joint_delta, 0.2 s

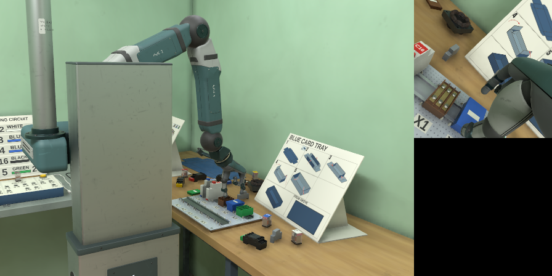R joints 86 56 118 -32 4, 108 -493 79, 5 -1 -100, 0 -100 1, 38, tips 14 11 124, 14 83 126, 6 44 63. Torso joints 792. Base. Camera -1082 362 556, 83 -52 -19, -52 -85 2

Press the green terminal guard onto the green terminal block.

R443458514527559507t500496500i501504500m500500507 B500500500
